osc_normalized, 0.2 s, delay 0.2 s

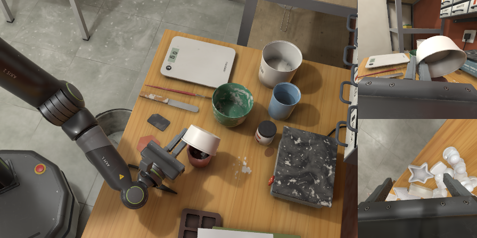R 608 110 200, 0 0 -100, 0 100 0, 110. L 345 638 119, -37 92 9, 92 38 -7, 6. Camera 744 390 1038, -43 24 -87, 48 88 1

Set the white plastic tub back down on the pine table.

[0.000, 0.000, 0.000, 0.000, 0.000, 0.000, -1.00, -0.031, 0.038, 0.005, -0.176, -0.106, -0.001, 0.99]
